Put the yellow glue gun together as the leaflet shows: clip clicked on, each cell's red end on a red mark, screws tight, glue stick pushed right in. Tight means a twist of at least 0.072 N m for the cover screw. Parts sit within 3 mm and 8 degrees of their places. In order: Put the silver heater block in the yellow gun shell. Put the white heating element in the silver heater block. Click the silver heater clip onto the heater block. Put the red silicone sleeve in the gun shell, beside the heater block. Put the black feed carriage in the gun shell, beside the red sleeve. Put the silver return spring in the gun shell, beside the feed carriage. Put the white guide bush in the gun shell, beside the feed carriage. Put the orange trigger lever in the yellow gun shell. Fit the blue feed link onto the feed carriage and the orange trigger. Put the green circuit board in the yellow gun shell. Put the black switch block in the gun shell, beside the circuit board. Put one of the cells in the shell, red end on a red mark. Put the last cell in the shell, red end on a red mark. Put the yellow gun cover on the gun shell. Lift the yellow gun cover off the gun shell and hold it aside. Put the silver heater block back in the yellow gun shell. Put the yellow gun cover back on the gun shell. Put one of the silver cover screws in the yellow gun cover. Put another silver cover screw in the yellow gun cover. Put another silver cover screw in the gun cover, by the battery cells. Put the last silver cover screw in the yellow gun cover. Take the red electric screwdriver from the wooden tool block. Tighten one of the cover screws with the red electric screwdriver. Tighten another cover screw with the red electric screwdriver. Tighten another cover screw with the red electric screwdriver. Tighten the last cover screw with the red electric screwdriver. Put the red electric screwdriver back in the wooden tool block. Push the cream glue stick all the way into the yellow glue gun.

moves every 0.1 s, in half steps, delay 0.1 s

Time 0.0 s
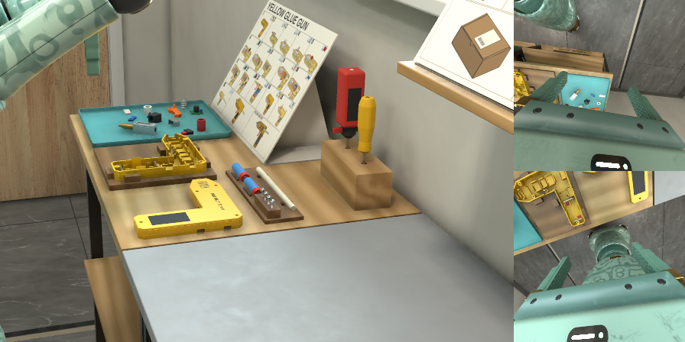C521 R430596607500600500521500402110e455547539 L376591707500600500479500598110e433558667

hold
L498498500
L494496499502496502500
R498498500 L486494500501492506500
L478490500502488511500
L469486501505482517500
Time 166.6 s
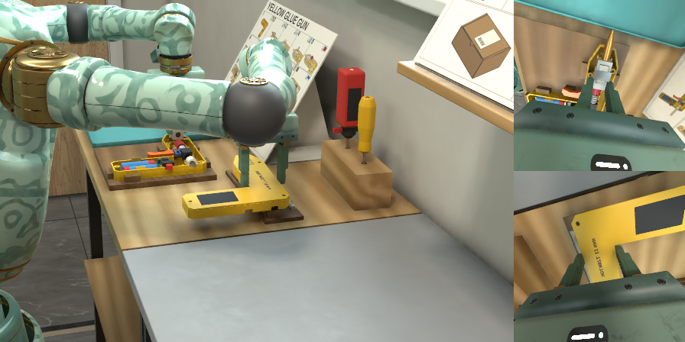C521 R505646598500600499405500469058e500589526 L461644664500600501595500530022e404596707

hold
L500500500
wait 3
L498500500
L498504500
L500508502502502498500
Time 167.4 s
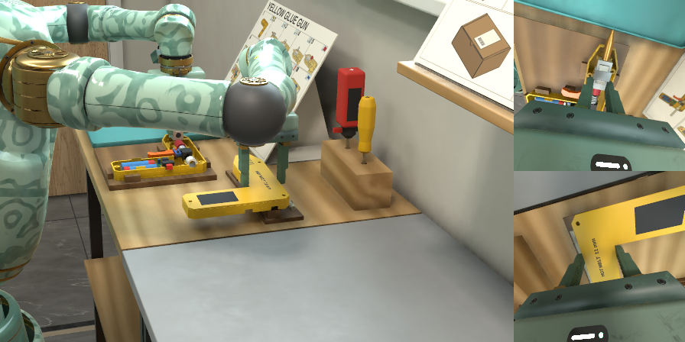C521 R505646598500600499405500469058e500589526 L461645664500600501595500530022e404596707

L500510502
L500510500
L498510498
L498510498
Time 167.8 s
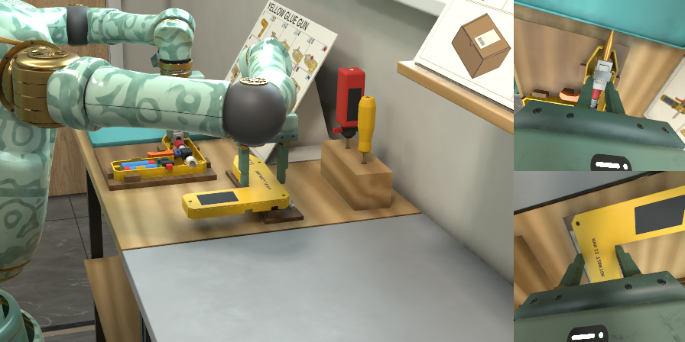C521 R505646598500600499405500469058e500589526 L461647664500600501596499529022e404597707

L498498500
hold
hold
hold
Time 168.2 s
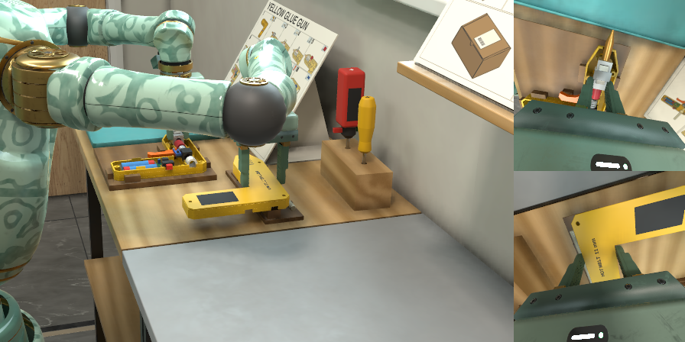C521 R505646598500600499405500469058e500589526 L461647664501600502596499529022e404598707

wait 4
L498500498498502500500
hold
hold
L498498500
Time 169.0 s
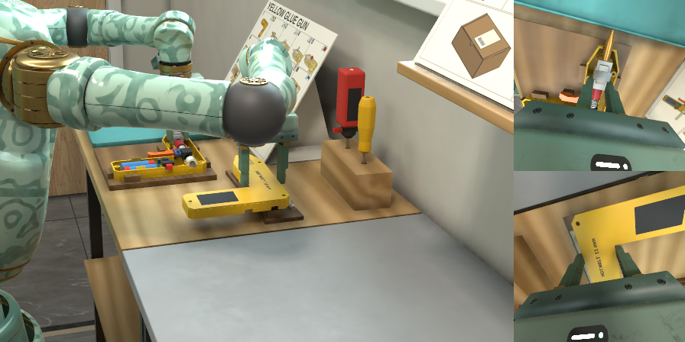C521 R505646598500600499405500469058e500589526 L461648664501600500596499529022e404598707

L498500500
L500502500
L500504500
L498504500
L498502500
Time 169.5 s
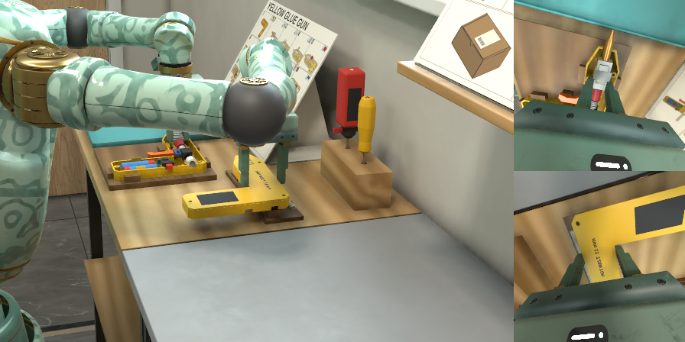C521 R505646598500600499405500469058e500589526 L461649664501600500596499529022e404599707

hold
hold
L498500500500500500510
L498500500500500500503
hold
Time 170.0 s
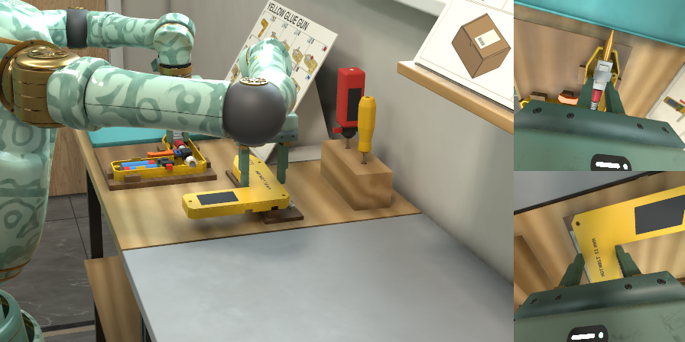C521 R505646598500600499405500469058e500589526 L461649664501600500596499529022e404599707

hold
hold
hold
L500496498
hold
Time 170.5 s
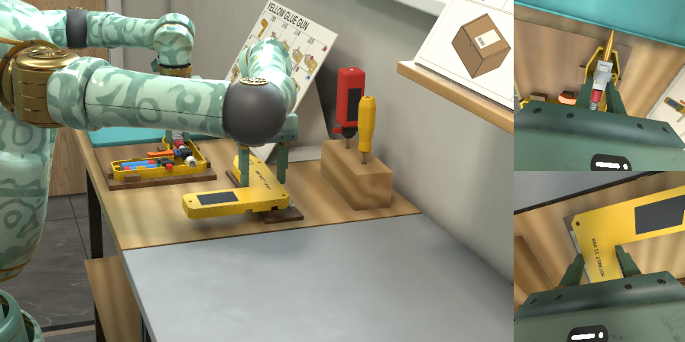C521 R505646598500600499405500469058e500589526 L461649664500600500596499529025e403599707

L500496500
hold
L498498500
hold
L498496500
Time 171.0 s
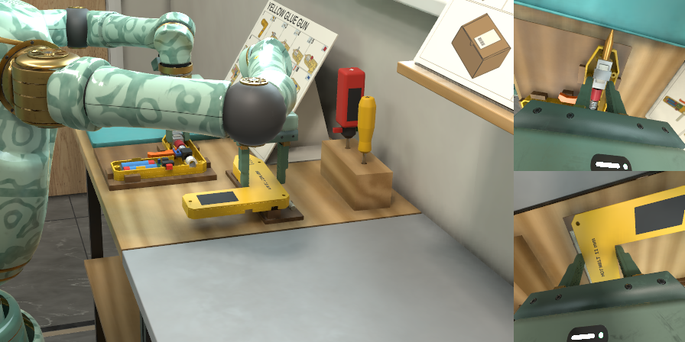C521 R505646598500600499405500469058e500589526 L461649664500600500596499529025e404599707

L498482500
R498496500 L498464500
R498482500 L491442507
R498468502 L477428517
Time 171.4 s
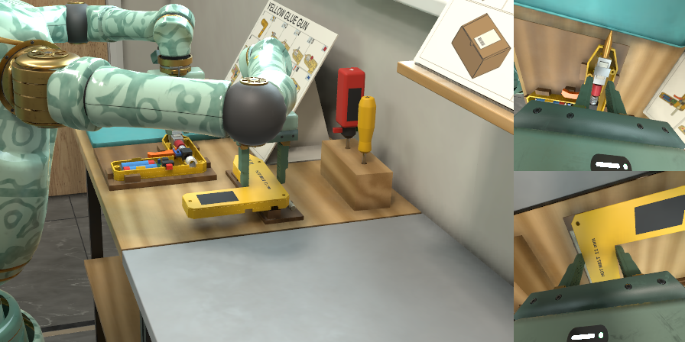C521 R505646598500600499405500469058e500589526 L461643664500600501596499529025e404596707

R485460516 L454432535500500502500
R472460534498500500500 L433446552
R457474554496500499500 L421460562
R449490567496500499500 L416472565
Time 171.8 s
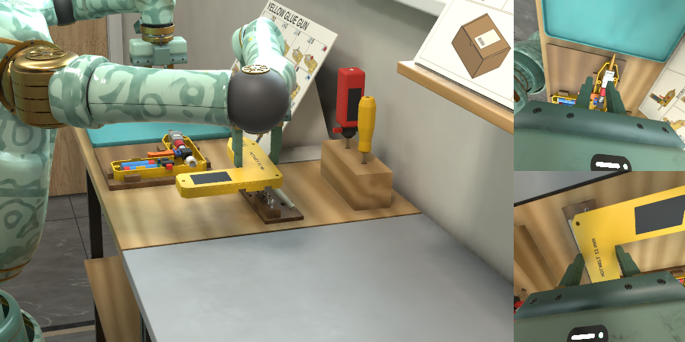C521 R501638604501600498405500470058e501586530 L450629673500600500596500529025e395587714

R446498570496500499500 L412478567
R444498570 L414478565
R444498570498500500500 L419480560
R446498568496502499500 L426482555502500502500
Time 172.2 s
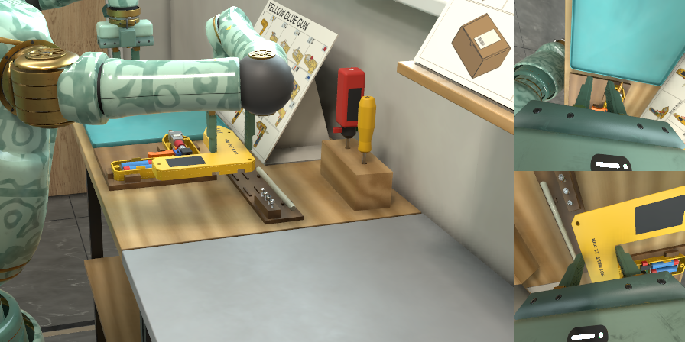C521 R489637619501600496405500470058e504585548 L431624687501600500596500529025e373584723

R447498566 L440484547
R449498565498500500500 L451486539
R456500556 L463490526
R464502545500500500500 L475494518
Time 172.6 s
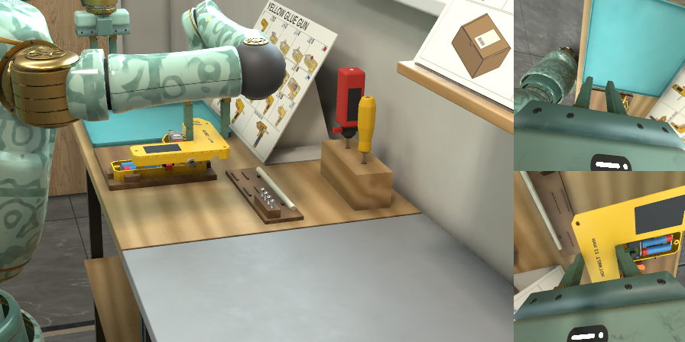C521 R479637632501600493404499471058e501585567 L419621696500600500596500529025e356582725

R475506530500500500500 L489498508
R485510518
R493510507
R498508502
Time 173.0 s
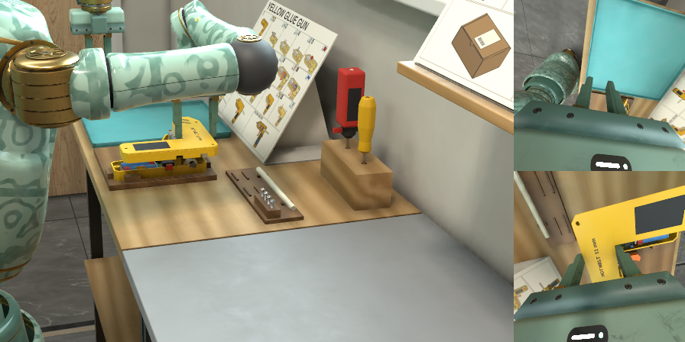C521 R472639640502600492404499471058e499585576 L416621698499600500596501529025e352582725

R498506500
hold
R500500500
L498498500
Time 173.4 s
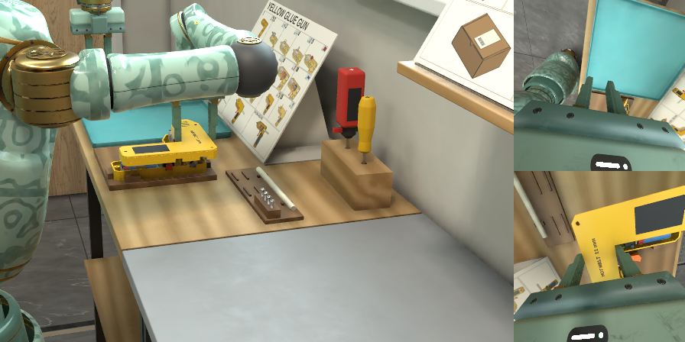C521 R472641640502600493404499471058e499586577 L416621698499600500596501529025e352582725

hold
R498498498
hold
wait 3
R490498511
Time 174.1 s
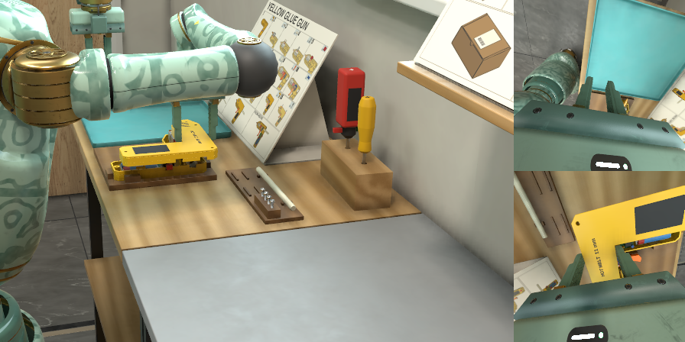C521 R472641640502600493404499471058e499587577 L416621698499600500596501529025e352582725

R482498523
R477498529
R479498527
R485502520
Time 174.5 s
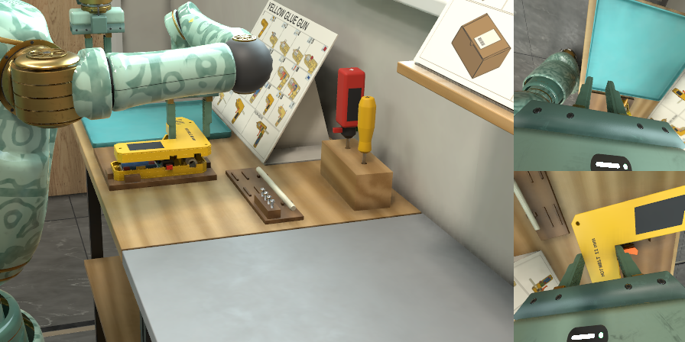C521 R469641645502600492404499471058e497586582 L416621698499600500596501529025e352582725

R488504514
R493502507
hold
hold
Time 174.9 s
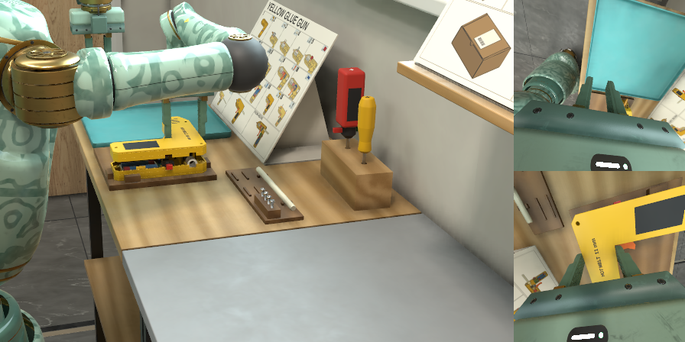C521 R466642648502600492404499471058e495587585 L416621698499600500596501529025e352582725

R498500498
R498504500
R500508500
R500510500
R500510498
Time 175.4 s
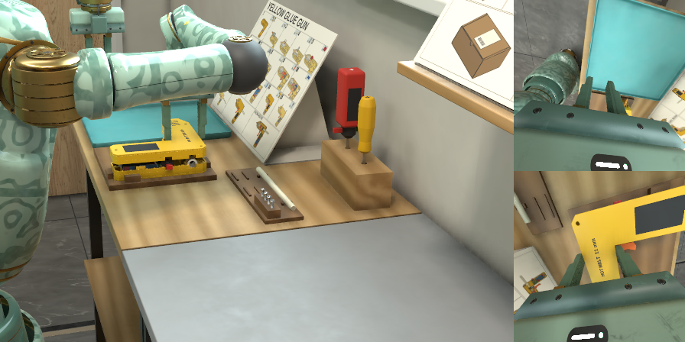C521 R466643648502600492404499471058e495588585 L416621698499600500596501529025e352582725

R498508498
R498506500
R498506500
R500506498
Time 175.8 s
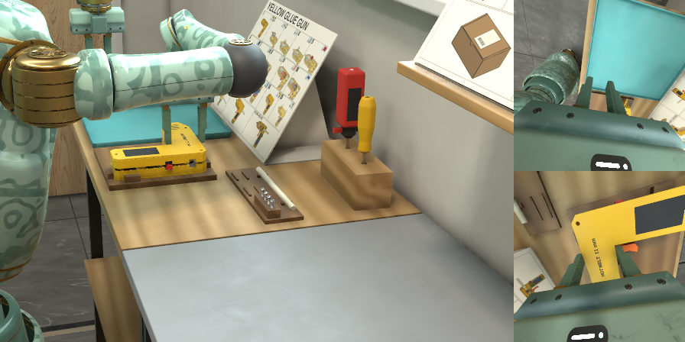C521 R466645648502600493404499471058e495589585 L416621698499600500596501529025e352582725

R500504498
R498502500e500510502
R498502500
R500502500500500500500
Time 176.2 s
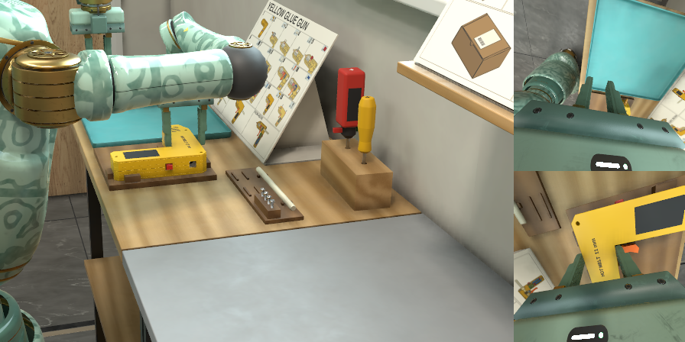C521 R466646648502600492404500471058e495590585 L416621698499600500596501529025e352582725

hold
hold
R500502500500500500510
R500500500500500500507
hold
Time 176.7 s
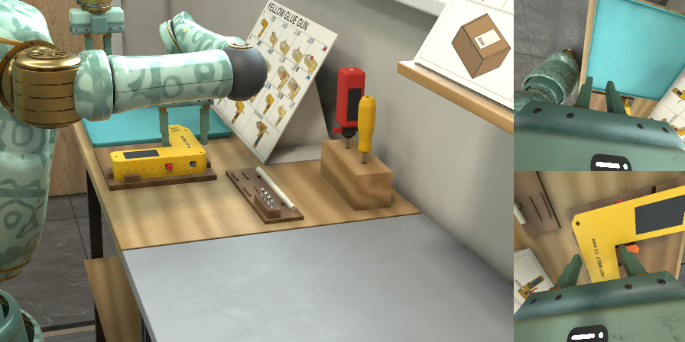C521 R466646648502600492404500471068e495591586 L416621698499600500596501529025e352582725

hold
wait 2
R498496498
hold
R500496500
